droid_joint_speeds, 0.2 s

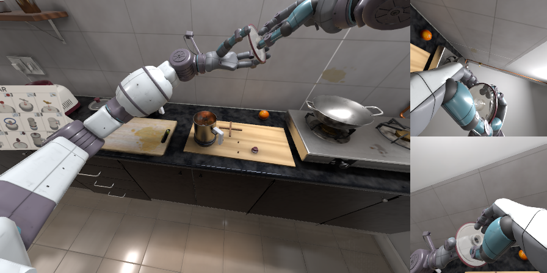R joints 142 60 -98 121 65 -40 106, 724 -77 451, 23 75 -61, 97 -18 14, 43, tips 21 27 153, 34 90 155, 9 90 154. L joints 86 37 -50 98 141 -38 76, 736 -52 435, -32 -76 57, -57 63 53, 107, tips 21 5 153, 30 -120 155, 6 -125 155. Torso joints 443. Base. Head 10 47. Camera 213 14 547, 67 12 -73, 17 -99 0

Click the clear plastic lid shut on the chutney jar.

[0.00, 0.00, 0.00, 0.00, 0.00, 0.00, 0.00, 0.70, 0.001, 0.011, 0.000, 0.000, -0.021, 0.000, 0.000, -0.011, 0.000, 0.00, 0.00, 0.00, 0.00, 0.00, 0.00, 0.00, 0.23, 0.000, 0.000, 0.000, 0.000, 0.000, 0.000, 0.000, 0.000, 0.000, 0.000, 0.000, 0.000, 0.00, 0.00, 0.00]
